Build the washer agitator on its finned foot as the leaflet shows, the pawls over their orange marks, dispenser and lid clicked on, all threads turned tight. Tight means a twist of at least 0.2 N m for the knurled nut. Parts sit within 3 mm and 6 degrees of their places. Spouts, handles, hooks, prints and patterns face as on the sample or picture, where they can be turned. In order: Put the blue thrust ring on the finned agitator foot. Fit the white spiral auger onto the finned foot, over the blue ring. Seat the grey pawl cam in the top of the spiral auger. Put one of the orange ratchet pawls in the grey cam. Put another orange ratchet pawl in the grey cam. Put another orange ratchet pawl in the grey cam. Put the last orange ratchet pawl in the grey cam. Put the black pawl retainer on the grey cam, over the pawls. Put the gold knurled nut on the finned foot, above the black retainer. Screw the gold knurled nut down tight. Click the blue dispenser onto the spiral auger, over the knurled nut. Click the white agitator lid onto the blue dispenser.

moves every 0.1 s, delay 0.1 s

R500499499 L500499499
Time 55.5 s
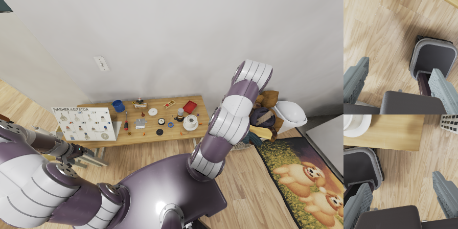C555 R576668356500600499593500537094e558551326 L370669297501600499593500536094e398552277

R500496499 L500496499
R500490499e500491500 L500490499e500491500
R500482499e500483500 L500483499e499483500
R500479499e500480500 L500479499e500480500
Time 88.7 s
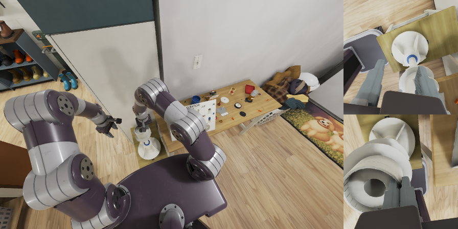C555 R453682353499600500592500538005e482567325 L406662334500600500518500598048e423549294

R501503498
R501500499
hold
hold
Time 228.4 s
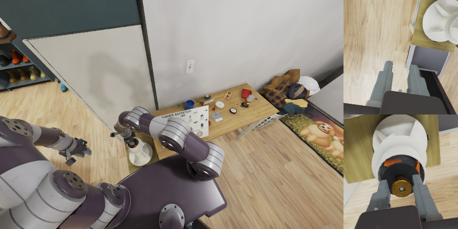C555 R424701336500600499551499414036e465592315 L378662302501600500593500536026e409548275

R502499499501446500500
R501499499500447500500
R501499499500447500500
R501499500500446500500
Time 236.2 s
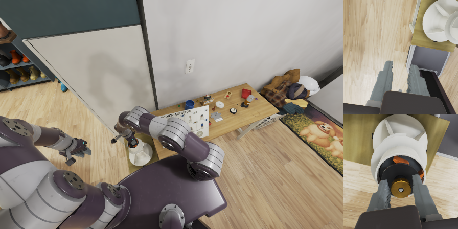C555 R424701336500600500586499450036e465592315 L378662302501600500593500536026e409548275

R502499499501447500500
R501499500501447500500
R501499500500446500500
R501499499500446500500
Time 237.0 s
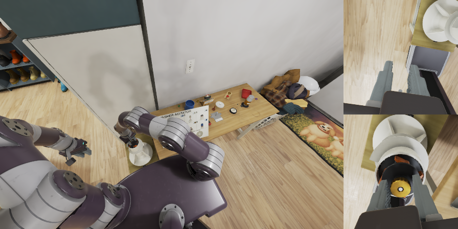C555 R424701336500600500543500590036e465592315 L378662302501600500593500536026e409548275

R501499499500447500500
R501499499501446501500
R501499500501446501500
R501499500500446500500
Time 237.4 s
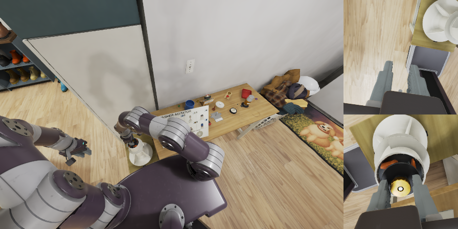C555 R424701336500600500462500593036e465592315 L378662302501600500593500536026e409548275

R501499499500447500500
R502499499501447500500
R502499500501446500500
R501499500500447500500
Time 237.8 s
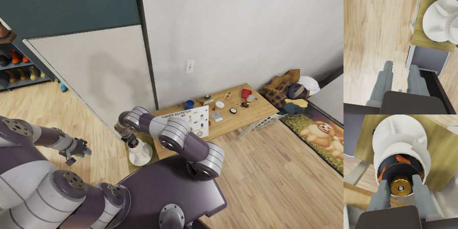C555 R424701336500600500406500535036e465592315 L378662302501600500593500536026e409548275

R501499499500447500500
R501499499500446501500
R501499499500446501500
R501499500501450500486
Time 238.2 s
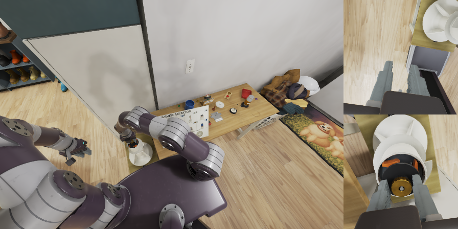C555 R424701336500600499411500455036e465592315 L378662302501600500593500536026e409548275

R501499500501469500500
R502499500500490500500
hold
R502499500500500500492
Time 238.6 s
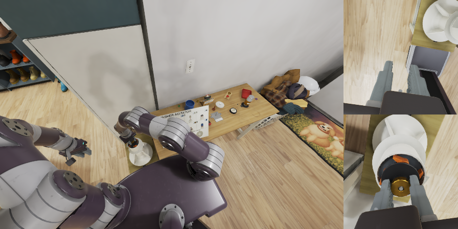C555 R424701336500600500434500425028e465592315 L378662302501600500593500536026e409548275

hold
hold
R502499500500519500500
R502499500500538500500
R502499500500543500500
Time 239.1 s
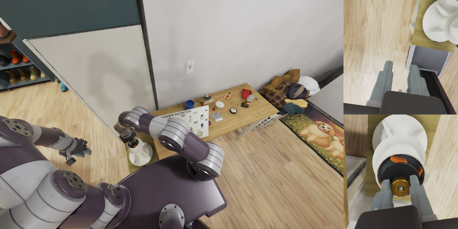C555 R424701336500600500416500446028e465592315 L378662302501600500593500536026e409548275

R502499500500543500500
R502499500500544500500
R502499500500544500500
R502499500500544500500
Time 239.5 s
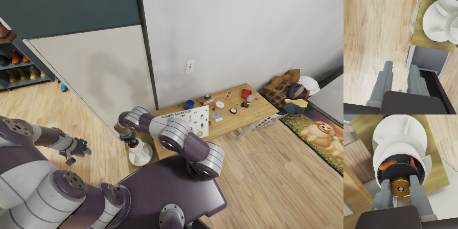C555 R424701336500600500400500508028e465592315 L378662302501600500593500536026e409548275

R502499500500544500500
R502499500500544500500
R502499500500544500500
R502499500500544500500
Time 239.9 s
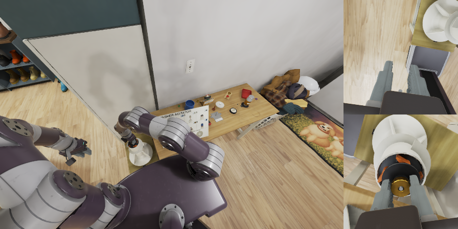C555 R424701336500600500426500567028e465592315 L378662302501600500593500536026e409548275

R502499500500543501500
R501499499500492500500
hold
R500499499500491500504
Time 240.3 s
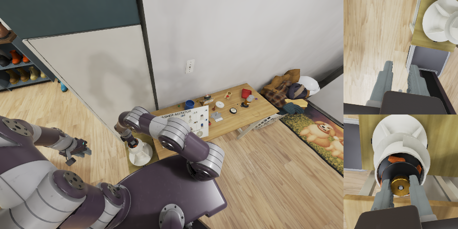C555 R424701336500600500433500574027e465592315 L378662302501600500593500536026e409548275

hold
hold
R501498499500505500500
R501498499500510500500
R501498499500508500500
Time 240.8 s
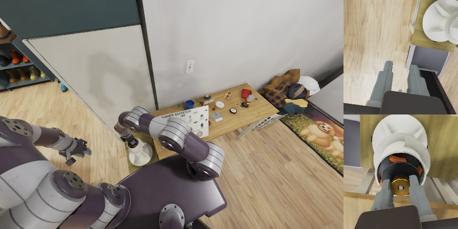C555 R424701336501600500437500578027e465592315 L378662302501600500593500536026e409548275

hold
hold
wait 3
R501497499
hold
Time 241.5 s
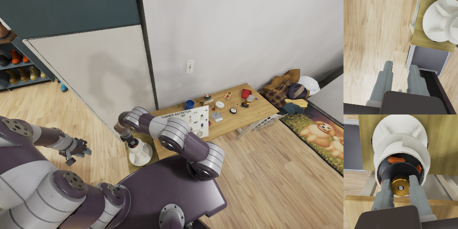C555 R425701336501600500441500581027e465592314 L378662302501600500593500536026e409548274

hold
R501497499500503501500
R501497499500505501500
R501497499500504500500
hold
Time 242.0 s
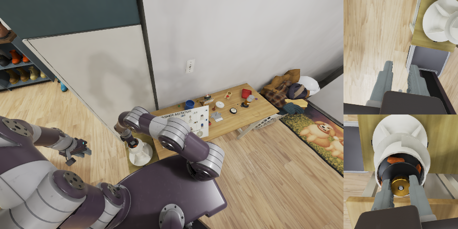C555 R424701336501600500445500583027e465592314 L378662302501600500593500536026e409548274

hold
R501497499500504501500
R501497499500506501500
hold
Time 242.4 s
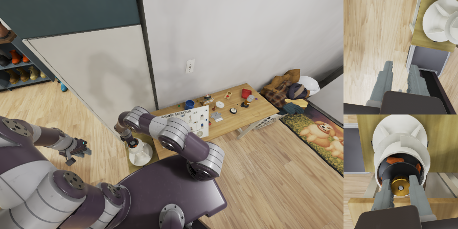C555 R425701336500600500448500585027e465592314 L378662302501600500593500536026e409548274

R501497499500502500500
hold
hold
R501497499500504500500
R501497499500506500500
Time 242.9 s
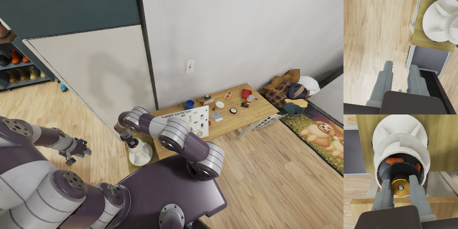C555 R424701336501600500450500586027e465592314 L378662302501600500593500536026e409548274

hold
R501497499500502500500
hold
hold
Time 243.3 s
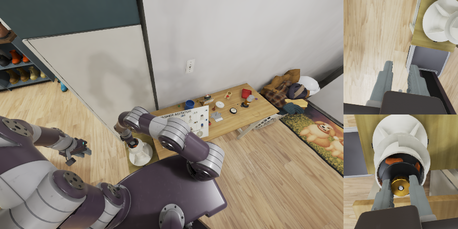C555 R424701336501600500453500588027e465592314 L378662302501600500593500536026e409548274

R501499499500500500500
hold
hold
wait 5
R501499500500500500513
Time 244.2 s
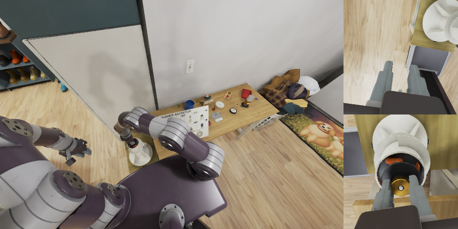C555 R424701336501600500453500588027e465592315 L378662302501600500593500536026e409548275

hold
hold
hold
hold
hold
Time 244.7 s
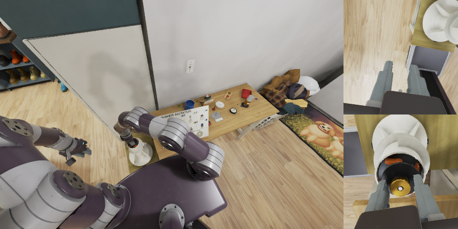C555 R424701336501600500453500588040e465592315 L378662302501600500593500536026e409548275

R502497499
R502491498500501501500
R504484498500502501500 L503499501
R511480498500505500500 L509499506
R521482497500508500500 L517499513
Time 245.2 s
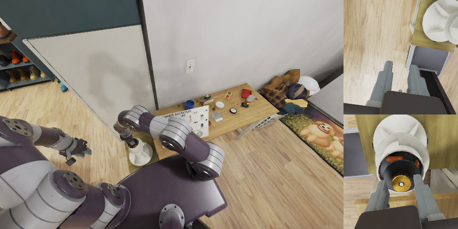C555 R426696336500600500456500590040e467586314 L379662302501600500593500536026e410548275

R534487496500512500500 L526498523
R545492496500517500500 L534498530
R551494497500519500500 L539499534
R554495497499520499500 L540499536
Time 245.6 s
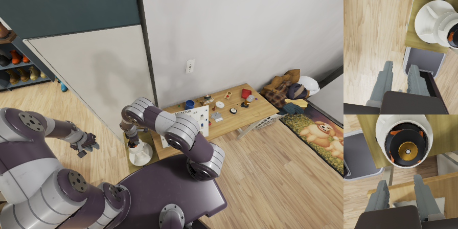C555 R441692334499600501475499597040e475575315 L390662313500600499593500536026e417548282

R554495498499521499500 L540499536
R554495500500520499500 L540499535
R555495502500520499500 L538498535
R554496504500521499500 L535499531502500499500
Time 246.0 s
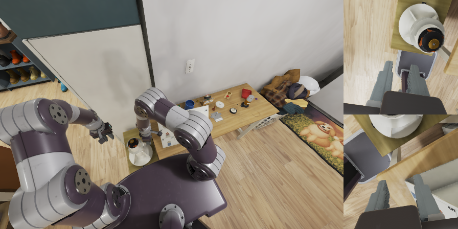C555 R464690333500600500506500600040e485567318 L407662329499600499593501536026e425550290

R554496505500521499500 L528499524
R553495506500521499500 L518499516
R553495508500521499500 L509499507
R553495510500521500500
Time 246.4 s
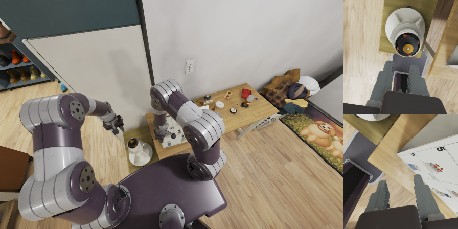C555 R487688336500600500538500593040e499563324 L417662338500600500593500536026e429551294

R553495511500520500500
R552495513500520499500e541496509 L500499499500500500500e499500501
R552496515500521499500e542498508 Le500500502
R552496516500521499500e542497507
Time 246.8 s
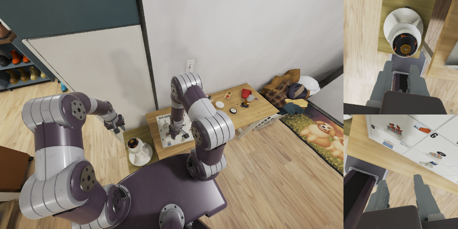C555 R510686341500600500565500576040e517560329 L417661338500600500593500536026e429551294

R551495518500520500500e540497506
R551495519500520500500e539498505
R549495519500520499500e534500505
R544496518500518499500e529501505
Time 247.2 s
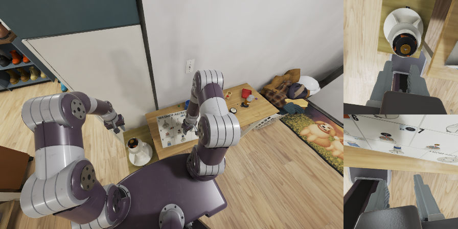C555 R532684348499600500585501553040e534560331 L417662338500600500593500536026e429551294

R534497515500513499500e521502503
R523498510500509498500
R511498505
hold
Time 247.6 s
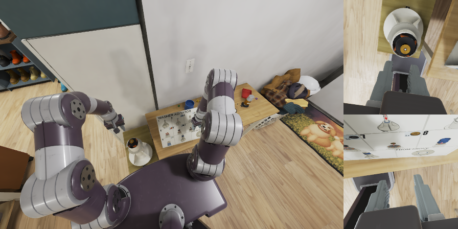C555 R544683354500600500593501537040e540560331 L417661338500600500593500536026e429551294

R500499499
hold
hold
hold
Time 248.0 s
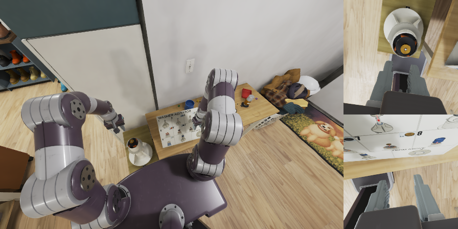C555 R545683354500600500593500537040e540560331 L417661338500600500593500536026e429551294

R499500499 L499500498
hold
R499500499
hold
hold
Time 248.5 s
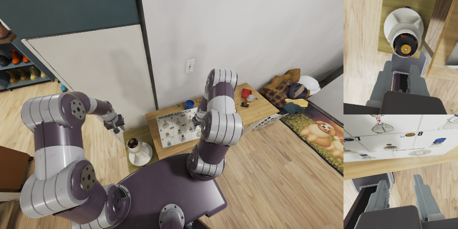C555 R544683354500600500593500537040e540560332 L417661338500600500593500536026e429551294

hold
B500497500
B500490500
B500481500
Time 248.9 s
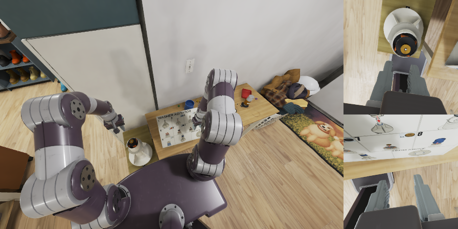C555 R545683354501600500593499537040e542560332 L418662338500600500593500536026e430551294

B500472500
B500463501
B500456501
B500449500
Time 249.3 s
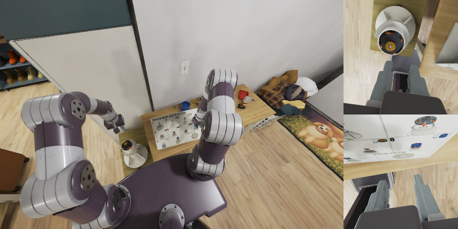C555 R545683354501600500593500537040e541560332 L417661338500600500593500536026e430551294

B500444500
B501439501
B501437501
B500435501
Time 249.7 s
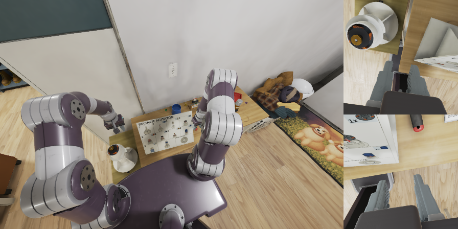C555 R545683354500600500593500537040e540560332 L417661338500600500593500536026e429551294

L500499499 B500435501
B500436500
B500439500
B500443501
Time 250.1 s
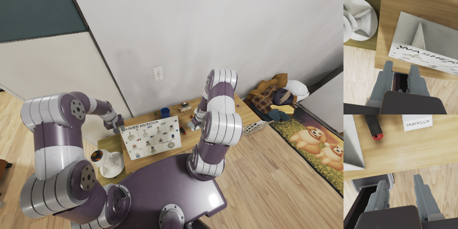C555 R544683354500600500593500537040e539560331 L417661338500600500593500536026e428551294

B501448501
B501455500
B500462500
B500471500
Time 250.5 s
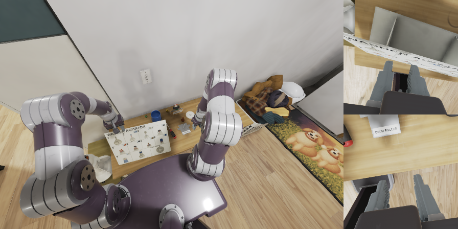C555 R544683354500600500593500537040e539560331 L416661338500600500593500536026e427551293

B500480500
B500489500
B503496500
B512500500
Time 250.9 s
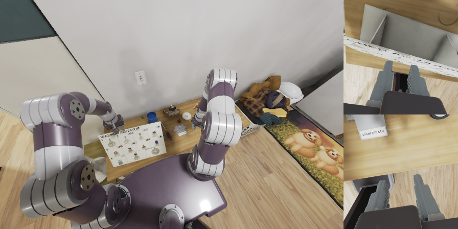C555 R544683354500600500593500537040e539560332 L416661338500600500593500536026e427551294

B526501501
B539500501
B547500500
B551500500
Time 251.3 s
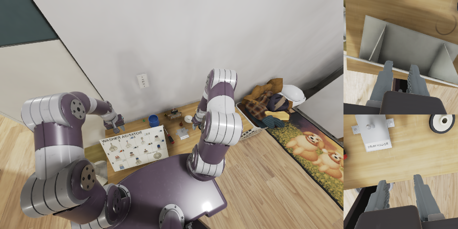C555 R544683355500600500593500537040e540561333 L417661339500600500593500536026e428551295

B549500500
B543500500
B533500500
B519500500
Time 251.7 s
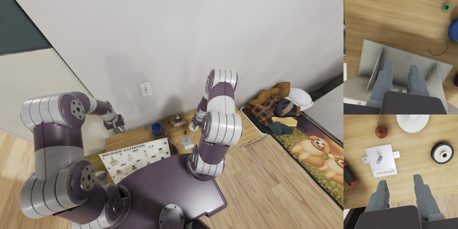C555 R545683353500600499593500537040e541560329 L417662337500600500593500536026e430551291

hold
hold
hold
hold
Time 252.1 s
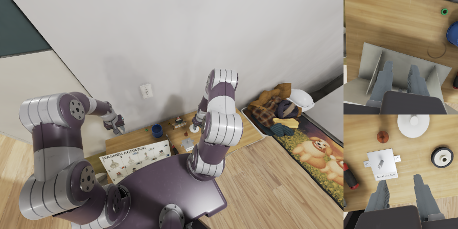C555 R544683354500600500593500537040e540560332 L417661338500600500593500536026e428551294

R498500503500500500500
hold
hold
hold
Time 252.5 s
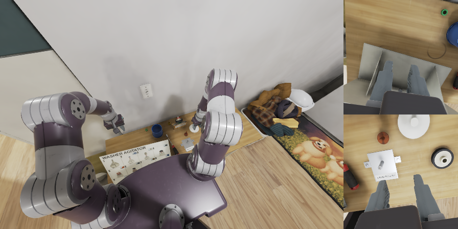C555 R545683354500600500593500537040e540560331 L417662338500600500593500536026e429551293

hold
hold
L505505503
L512512508
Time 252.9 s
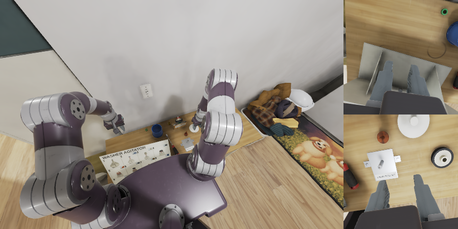C555 R544683354500600500593500537040e540560332 L418662339500600500593500536026e429552295

L520519513
L527525517
L532529519
L533531521
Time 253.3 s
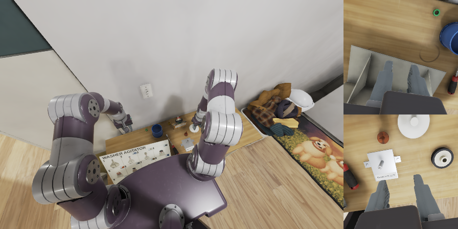C555 R544683354500600500593500537040e540560332 L429673346500600499593501536026e434560303

L533531521
L533531521
L534531521501501499500
L534531521
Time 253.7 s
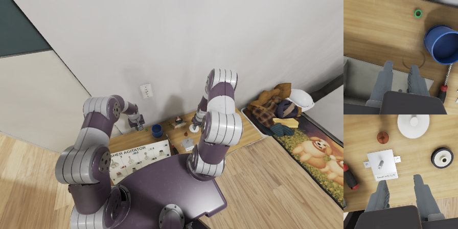C555 R544683354500600500593500537040e540560331 L444687355500600499593501536026e443575313

L531531520
L527530517
L519525511
L510518506
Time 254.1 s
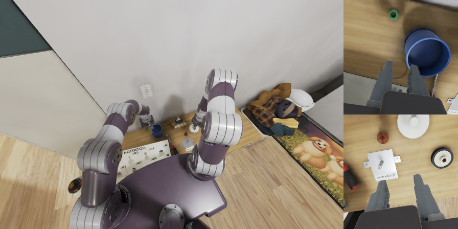C555 R544683354500600500593500537040e540560331 L455701362499600499594501535026e450589318

L503509502
hold
hold
hold
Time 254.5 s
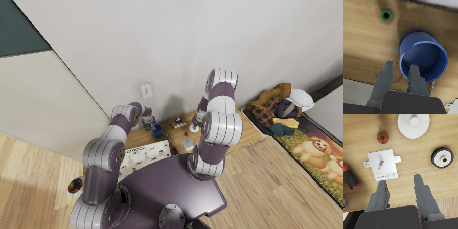C555 R544683354500600500593500537040e540560331 L456703363500600500594500535026e451592319

hold
L500508500
L500516500
L500522499
L500524499500500500500
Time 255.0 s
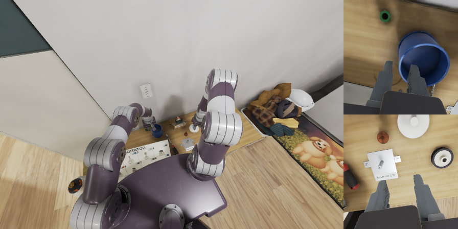C555 R544683354500600500593500537040e540560331 L456708364500600500594500535026e451598320

L500519499
L499511499
L499505498
hold
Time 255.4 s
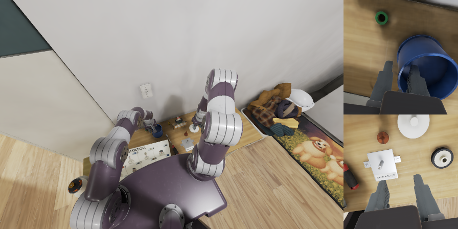C555 R544683354500600500593500537040e540560331 L456716363500600499594500535026e451604321

hold
L500499499500500500474
hold
hold
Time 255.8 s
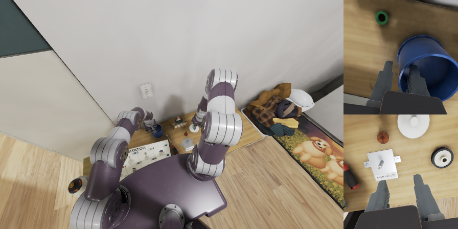C555 R544683354500600500593500537040e540560331 L457716363500600499594500535008e451604321

hold
hold
hold
R501506504 L499492499
R502514510 L498484498
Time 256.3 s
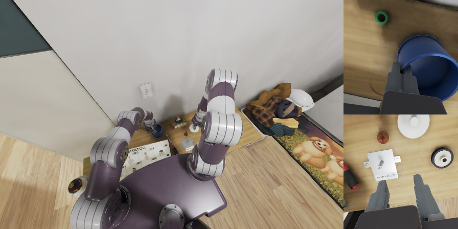C555 R545684355500600500593500537040e540561333 L457715364500600500594500535004e451603321

R504523518 L494473494
R505531524 L489464490
R506536528 L482459485
R506538529501501500500 L477458480
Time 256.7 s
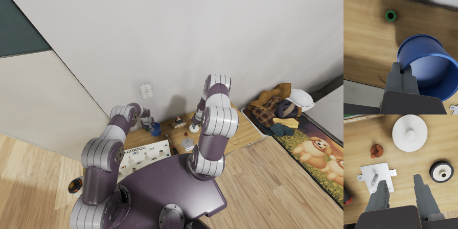C555 R547698366500600499593500537040e542575342 L452701360500600500594500535004e448587317

R506537527 L475457478
R505535523 L474457478
R503528515 L474457477
R502520508 L475457477
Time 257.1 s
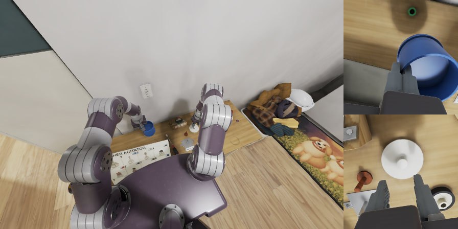C555 R549713376500600499593501536040e544593348 L441682351500600500594500535004e441568309

R501510503 L475457478
L474457478
L474457478
L475458478
